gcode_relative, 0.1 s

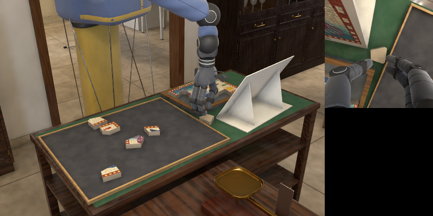R 836 -414 62, 0 0 -100, -7 -100 0, 33, tips 0 -28 176, 15 27 177, -15 28 177. Camera 1422 -1536 710, -51 73 -46, 82 57 -2

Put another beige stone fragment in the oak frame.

G91 G1 X2.8 Y-0.3 Z-5.9 A0.0 B0.0 C0.0 S28.8
M100 (thumb) 0.0 4.1 -2.0
M100 (index) 0.0 -3.1 -1.0
M100 (middle) 0.0 -3.3 -0.9
